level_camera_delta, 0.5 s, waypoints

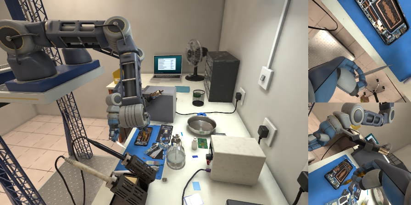R -74 412 551, 4 98 20, 14 -21 97, 0, tips 20 36 102, 20 49 106, 4 41 103, -9 32 50. L -234 493 572, -5 31 -95, 4 -95 -32, 0, tips 15 -31 90, 16 -42 92, 6 -37 58, -8 -35 50. Camera 516, -3 45 89, 100 6 0

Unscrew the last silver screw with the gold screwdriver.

R504506502500398500500t496504498i498493497m500500500r500500500 L500500500t501497499i500503498r500500500
